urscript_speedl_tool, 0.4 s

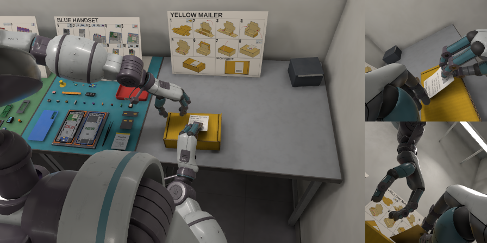R -40 878 624, 32 37 87, 4 -93 38, 0, tips 21 51 152, 29 67 154, 6 66 154. L -123 865 704, 0 100 0, -99 0 -14, 43, tips 21 -26 153, 30 -90 155, 6 -89 155. Base. Camera 986, -8 79 60, 99 10 0

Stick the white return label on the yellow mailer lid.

speedl(in_tool([0.002, -0.030, 0.003, 0.00, 0.00, 0.00]), a=5) # right
rq_move(255) # right
set_thumb([0.000, 0.000, 0.000]) # right
set_index([0.000, 0.000, 0.000]) # right
set_middle([0.000, 0.000, 0.000]) # right
speedl(in_tool([0.000, 0.000, 0.000, 0.00, 0.00, 0.00]), a=5) # left
rq_move(164) # left
set_thumb([0.000, 0.000, 0.000]) # left
set_index([0.000, 0.000, 0.000]) # left
set_middle([0.000, 0.000, 0.000]) # left
set_base([0.000, 0.000, 0.000])
